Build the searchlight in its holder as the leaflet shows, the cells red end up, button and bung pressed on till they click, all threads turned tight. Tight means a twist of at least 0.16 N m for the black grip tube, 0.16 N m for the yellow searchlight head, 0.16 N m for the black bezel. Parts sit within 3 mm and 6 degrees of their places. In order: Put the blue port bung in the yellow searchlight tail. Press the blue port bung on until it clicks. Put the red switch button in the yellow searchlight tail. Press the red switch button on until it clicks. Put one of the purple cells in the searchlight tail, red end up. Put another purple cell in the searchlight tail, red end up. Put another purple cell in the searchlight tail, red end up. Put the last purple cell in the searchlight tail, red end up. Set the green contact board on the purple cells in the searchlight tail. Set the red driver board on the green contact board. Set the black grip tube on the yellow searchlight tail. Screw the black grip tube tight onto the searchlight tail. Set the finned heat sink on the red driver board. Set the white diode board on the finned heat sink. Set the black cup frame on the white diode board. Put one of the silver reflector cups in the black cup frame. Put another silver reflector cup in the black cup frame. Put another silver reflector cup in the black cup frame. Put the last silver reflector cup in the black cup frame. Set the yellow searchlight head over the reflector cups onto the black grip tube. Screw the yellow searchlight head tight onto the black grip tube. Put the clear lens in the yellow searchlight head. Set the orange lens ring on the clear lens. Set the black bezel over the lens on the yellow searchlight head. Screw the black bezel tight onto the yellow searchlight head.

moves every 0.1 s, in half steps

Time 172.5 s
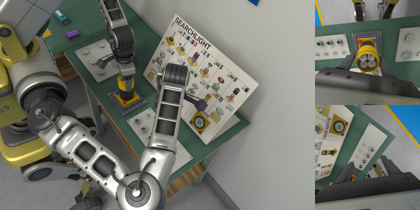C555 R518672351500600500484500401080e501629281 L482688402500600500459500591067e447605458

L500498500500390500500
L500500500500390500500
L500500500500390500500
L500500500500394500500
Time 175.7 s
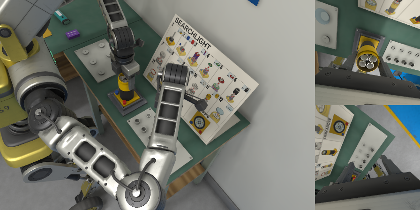C555 R518672351500600500484500401080e501629281 L482688402500600500555500417059e450621465

L500500500500610500500
L500500500500612500500
L500498500500612500500
L500498500500610500500
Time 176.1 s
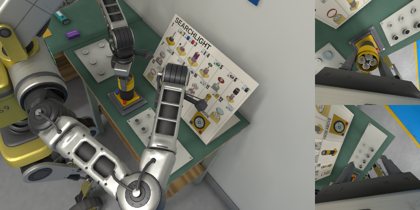C555 R518672351500600500484500401080e501629281 L482688402500600500475500403059e450625466

L500498500500606500500e502508501
L500498500500588500500
L500498500500560500510
L500498500500510500508
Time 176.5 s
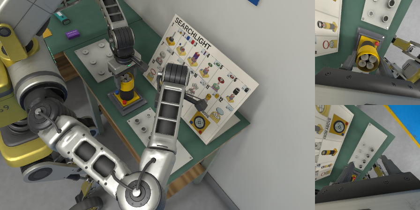C555 R518672351500600500484500401080e501629281 L482688402500600500422500438064e450627466

L500500500500462500500
L499500502502424501500
L500500500502402501500e499486497
L500500500500392500500
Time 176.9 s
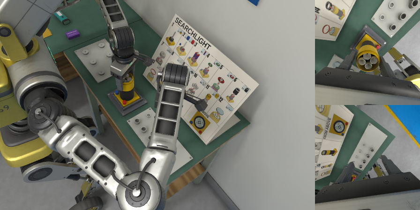C555 R518672351500600500484500401080e501629281 L482688402500600500461500408067e450625466

L500502500500390500500
L500500500500390500500e497482496
L500500500500390500500
L500500500500390500500
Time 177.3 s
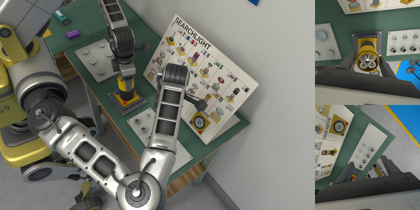C555 R518672350500600500484500401080e501629281 L482688402500600500541500409067e450622465

L500500500500390500500
L500500500500388500500
L500500500500388500500
L500500500500390500500e497476494
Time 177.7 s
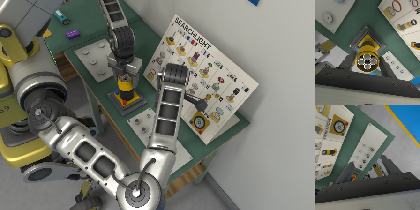C555 R518672351500600500484500401080e501629281 L482688402500600500595500470067e449619465

L500500500500390500500
L500500500500390500500
L500500500500390500500
L500500500500390500500
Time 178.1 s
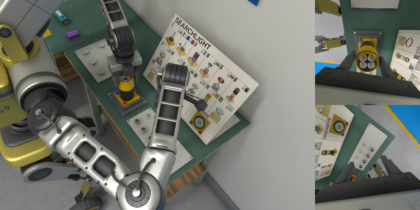C555 R518672351500600500484500401080e501629281 L482688402500600500586500550067e449615463

L500500500500390500500
L500500500500390500500
L500500500500390500500e496472486
L500498500500390500500
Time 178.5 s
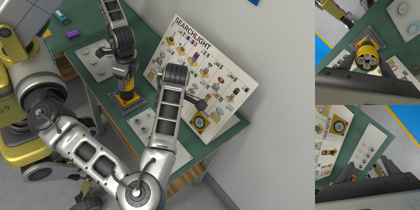C555 R518672351500600500484500401080e501629281 L482688402500600500531500595067e448610461

L500498500500390500500
L498500499500388500500
L500500500500388500500
L500500500502390501500
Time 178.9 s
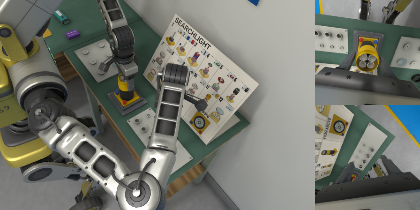C555 R518672351500600500484500401080e501629281 L482688402500600500450500586067e447604458

L500500500502390501500e493468476
L500500500500390500500
L500500500500394500500
L500500500500414500500
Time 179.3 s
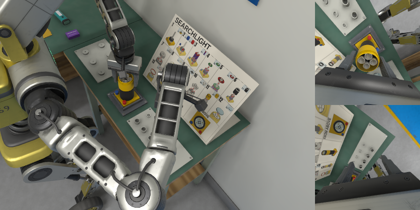C555 R518672351500600500484500401080e501629281 L482688402500600500401500512067e445598453

L500500500500438500500
L500500500500466500500
hold
hold
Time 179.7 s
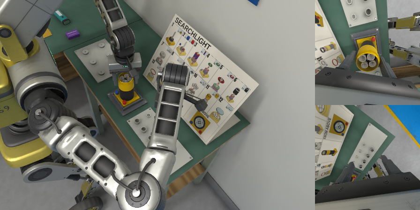C555 R518672351500600500484500401080e501629281 L482688402500600500402500482067e445596451

L500500500500524500488
L500500500500550500500
L500500500500578500500
L500500500500600500500
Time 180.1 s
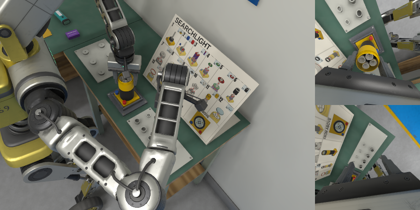C555 R518672351500600500484500401080e501629281 L482688402500600500400500507059e445598453

L500500500500608500500
L500500500500610500495
L500500500500610500500
L500500500500610500500
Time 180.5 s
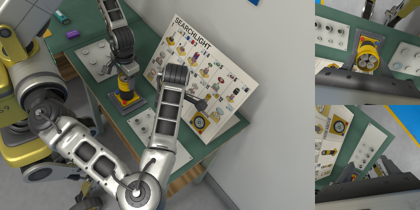C555 R518672351500600500484500401080e501629281 L482688402500600500437500578059e447605458

L500500500500610500500e504522514
L499500502500610500500
L499500502500612500500
L499500502500612500500
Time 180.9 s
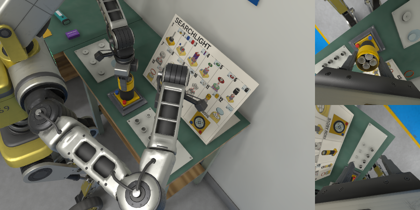C555 R518672350500600500484500401080e501629281 L482688402500600500526500597059e448611462

L500500500502610501500
L500500500502610501500
L500500500500610500500e503516506
L500500500500610500500
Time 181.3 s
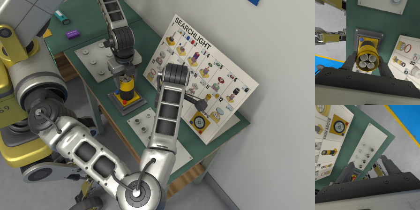C555 R519672351500600500484500401080e501629281 L482688402500600500589500546059e449616464

L500500500500610500500
L500500500500612500500
L500500500500612500500
L500500500500610500500e501510503
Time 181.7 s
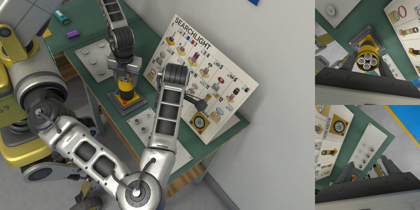C555 R518672351500600500484500401080e501629281 L482688402500600500594500465059e449620465

L500500500500610500500
L500500500500610500500
L500500500500610500500
L500500500500612500500
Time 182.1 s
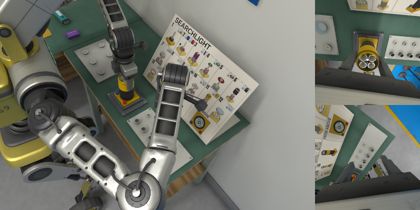C555 R518672351500600500484500401080e501629281 L482688402500600500537500407059e450623466

L500500500500612500500
L500500500500610500500e501508503
L500500500500610500500
L500500500500606500500
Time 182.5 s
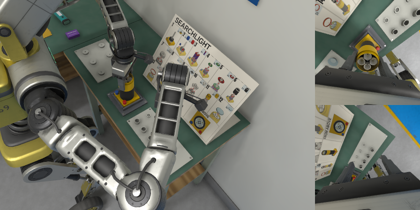C555 R518672351500600500484500401080e501629281 L482688402500600500456500410059e450626466

L500500500500588500500
L500500500500560500510
L500500500500510500509
L500500500500464500500
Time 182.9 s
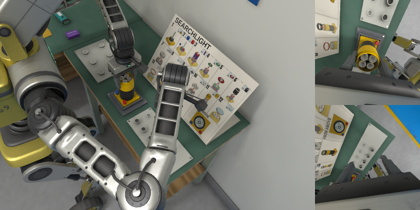C555 R518672351500600500484500401080e501629281 L482688402500600500423500436059e450627466

L500500500500426500500e498488499
L500500500500400500500
L500500500500390500500
L500500500500390500500
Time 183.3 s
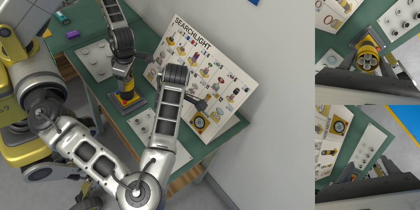C555 R518672350500600500484500401080e501629281 L482688402500600500480500402068e450625466

L500500500500390500500
L501500498500390500500e498480495
L501500498500390500500
L500500500500388500500
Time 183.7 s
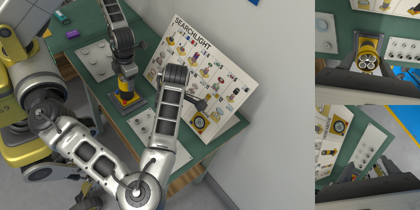C555 R518672350500600500484500401080e501629281 L482688402500600500559500419068e450622465

L500500500500388500500
L499500502500390500500
L500498500500390500500
L500500500500390500500
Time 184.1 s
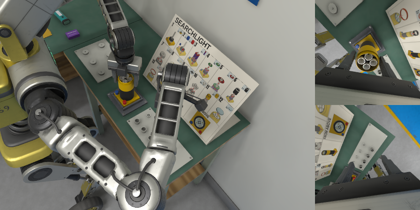C555 R518672351500600500484500401080e501629281 L482688402500600500600500490068e449619465

L500500500500390500500e497476494
L500500500500390500500
L500500500500390500500
L500500500500390500500
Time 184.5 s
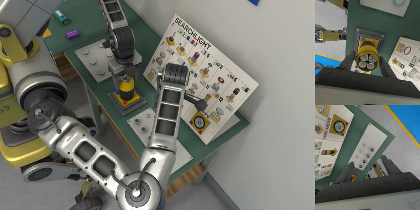C555 R518672351500600500484500401080e501629281 L482688402500600500574500567068e449614463

L500500500500390500500
L500500500500388500500
L500500500500388500500e496474486
L500500500500390500500
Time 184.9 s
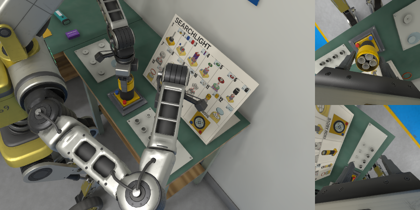C555 R518672351500600500484500401080e501629281 L482688402500600500499500600068e448610461

L500500500502390501500
L500500500502390501500
L500500500500390500500e493468480
L500500500500390500500
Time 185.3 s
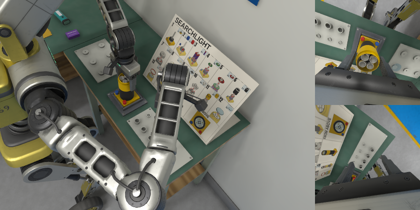C555 R518672351500600500484500401080e501629281 L482688402500600500433500574068e447604457

L500498500500390500500
L500498500500394500500
L499500502500412500500
L500500500500438500500
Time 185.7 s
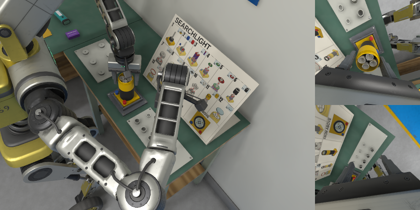C555 R518672351500600500484500401080e501629281 L482688402500600500400500497068e445598453

L500500500500468500500
L500500500500490500500
L500500500500498500500
hold
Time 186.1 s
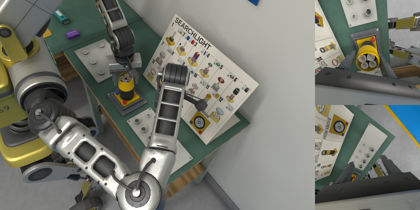C555 R518672351500600500484500401080e501629281 L482688402500600500402500482068e445597452

hold
L500500500500524500487
L500500500500550500500
L500502500500578500500
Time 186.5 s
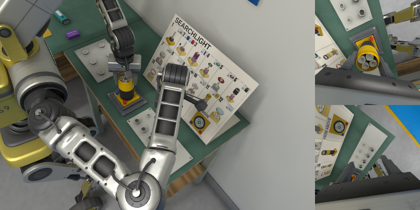C555 R518672351500600500484500401080e501629281 L482688402500600500400500507059e445598453

L500502500500600500500
L500500500500608500495
L500500500500610500500
L500500500500612500500
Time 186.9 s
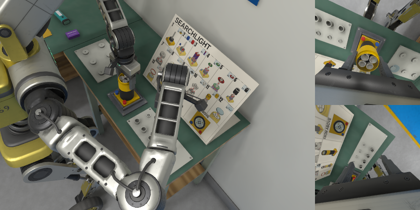C555 R518672351500600500484500401080e501629281 L482688402500600500429500571059e447605458

L500500500500610500500
L500500500500610500500
L500500500500610500500
L500500500500610500500e504520509
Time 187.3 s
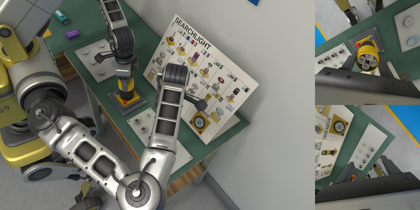C555 R518672351500600500484500401080e501629281 L482688402500600500515500599059e448611461

L500500500500612500500
L500500500500612500500
L500500500500610500500
L500500500500610500500
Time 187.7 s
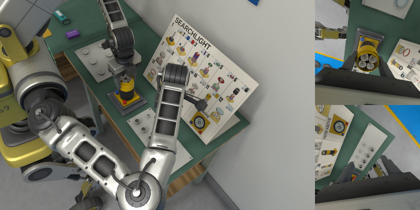C555 R518672351500600500484500401080e501629281 L482688402500600500584500555059e449615463

L500500500500610500500e502514505
L500500500500610500500
L500500500500610500500
L500500500500610500500
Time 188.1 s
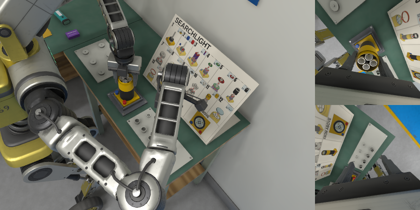C555 R518672351500600500484500401080e501629281 L482689402500600500597500475059e449619465

L500500500500612500500
L500500500500612500500e501510503
L500500500500610500500
L500500500500610500500
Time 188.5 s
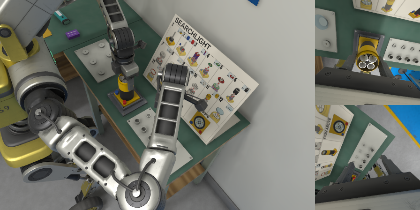C555 R518672350500600500484500401080e501629281 L482689402500600500546500411059e450622465

L500500500500610500500
L500500500500610500500
L500500500500612500500
L500500500500612500500
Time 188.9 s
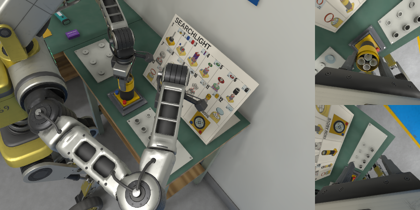C555 R518672351500600500484500401080e501629281 L482689402500600500465500406059e450626466

L500500500500606500500e500502500
L500500500500586500500
L500500500500562500510
L499500502500518500509
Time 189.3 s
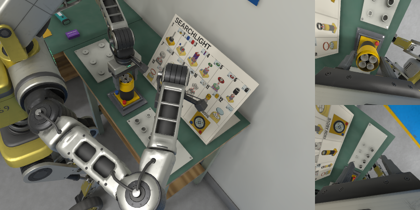C555 R518672350500600500484500401080e501629281 L482689402500600500422500437069e450627466

L500500500500472500500
L500500500500438500500
L500500500500416500500
L500500500500408500500
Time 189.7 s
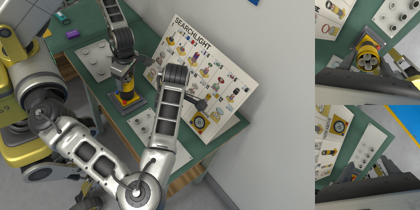C555 R518672351500600500484500401080e501629281 L482689402500600500461500408068e450626466

L500500500500408500500
L500500500500408500500
L500500500500410500500e499486497
L500500500500426500500
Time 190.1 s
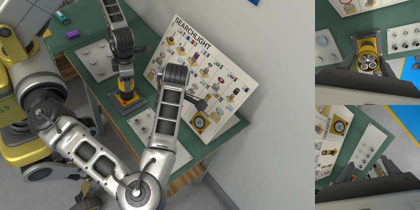C555 R518672351500600500484500401080e501629281 L482689402500600500527500404068e450624466

L500500500500448500487
L500500500500486500500
L500500500500516500500
L500500500500528500500
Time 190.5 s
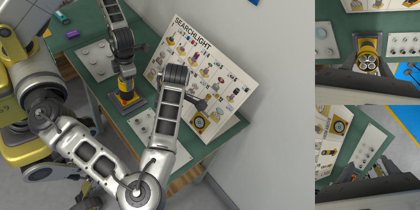C555 R518672351500600500484500401080e501629281 L482689402500600500537500407059e450623466

L498500499500528500500
L498500499500524500494
L499500502500518500500
L499500502500512500500
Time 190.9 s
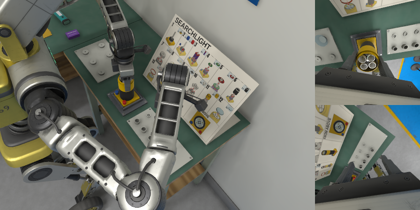C555 R518672350500600500484500401080e501629281 L482689402501600500522500402059e450624466

hold
hold
L500500500500506500510
hold
hold
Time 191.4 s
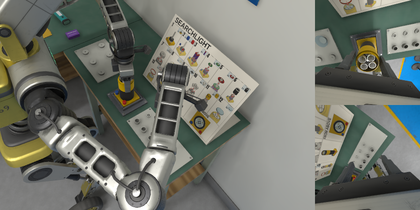C555 R518672351500600500484500401080e501629281 L482689402500600500520500402068e450624466

hold
L500498500
L500488500
L500474500
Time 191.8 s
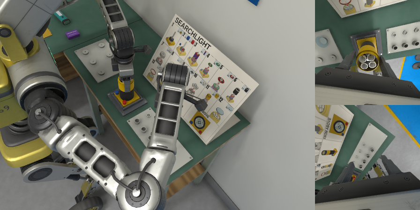C555 R518672351500600500484500401080e501629281 L482688402501600500519500402068e450624466

L500448500
L506432506
L526450524500496500500
L546482544499494502493
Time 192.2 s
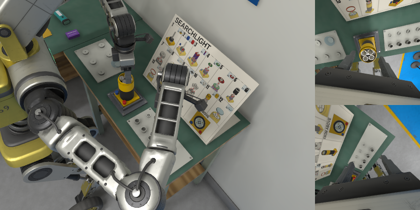C555 R518672350500600500484500401080e501629281 L484676404501600500520500402068e448619467

L552520559501492503500
L543548563502492501500e491522520
L509556567501492498500
L474554570501490498500
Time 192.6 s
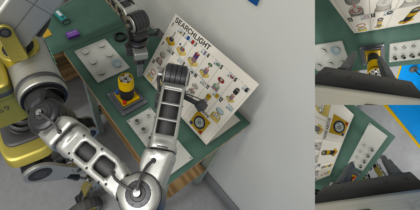C555 R519672350500600500484500401080e501629281 L492684417500600500526500403061e445623472

L453550572500490500500
L443546569500490500500
L440542567500490500500
L441542565500490500500
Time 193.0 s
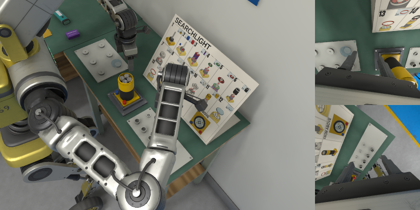C555 R518672351500600500484500401080e501629281 L480694433500600500533500406061e432628485

L444540563500492500500
L450536557500492500500
L458532547e447506525
L469524535500496500500e462504515
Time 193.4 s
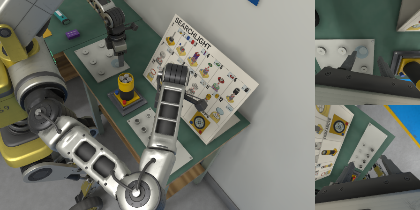C555 R518672351500600500484500401080e501629281 L469703445500600500539500408061e418632494

L483518523
L492516510
L498508503
L500502500
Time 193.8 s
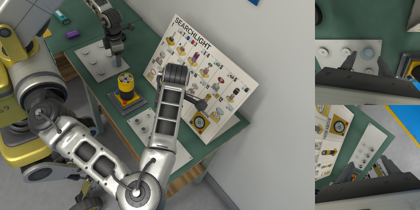C555 R519672351500600500484500401080e501629281 L467706448500600500540499408061e414633495

hold
hold
hold
L498512499502498501500
L498522499
